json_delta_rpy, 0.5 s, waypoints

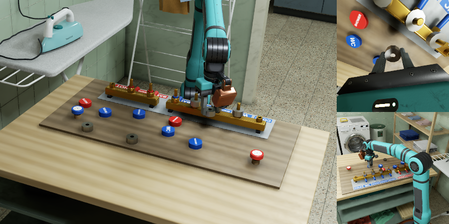R 632 336 104, 0 0 -100, -82 57 0, 39. Base. Camera 2171 1005 1004, -77 -42 -48, -50 86 6

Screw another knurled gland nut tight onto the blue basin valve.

{"arm": {"position": {"x": -33.9, "y": -95.3, "z": 39.5}, "rotation": {"roll": -0.3, "pitch": 0.3, "yaw": 63.5}, "grip": 0.27}, "base": {"forward": 0.0, "left": 0.1, "turn_left": 0.0}}
